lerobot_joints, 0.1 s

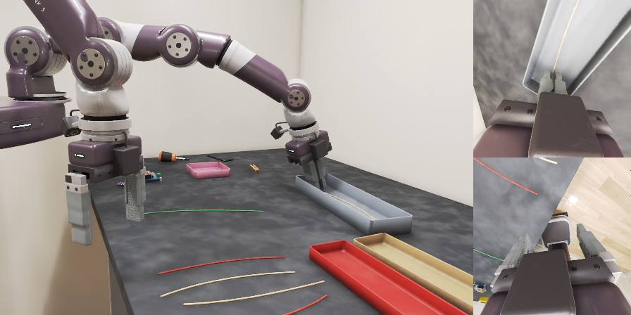R joints -20 36 27 80 0 38 21, 476 -33 72, 0 0 -100, 0 -100 0, 94. L joints 27 81 0 38 -10 45 -51, 618 500 21, 20 24 -95, -48 -82 -30, 9. Torso joints 757. Camera 907 -466 296, -46 87 -21, 88 47 1
{"right_j1.pos": -20.5, "right_j2.pos": 35.7, "right_j3.pos": 27.3, "right_j4.pos": 79.5, "right_j5.pos": -0.1, "right_j6.pos": 37.5, "right_j7.pos": 20.5, "right_grip.pos": 100, "left_j1.pos": 26.8, "left_j2.pos": 80.6, "left_j3.pos": 0.4, "left_j4.pos": 38.1, "left_j5.pos": -9.9, "left_j6.pos": 44.5, "left_j7.pos": -51.5, "left_grip.pos": 10, "t1.pos": 756.6}

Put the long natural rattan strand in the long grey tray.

{"right_j1.pos": -20.4, "right_j2.pos": 35.6, "right_j3.pos": 27.3, "right_j4.pos": 79.6, "right_j5.pos": -0.1, "right_j6.pos": 37.5, "right_j7.pos": 20.5, "right_grip.pos": 100, "left_j1.pos": 26.7, "left_j2.pos": 78.9, "left_j3.pos": 1.0, "left_j4.pos": 39.6, "left_j5.pos": -10.0, "left_j6.pos": 44.1, "left_j7.pos": -51.3, "left_grip.pos": 10, "t1.pos": 756.6}
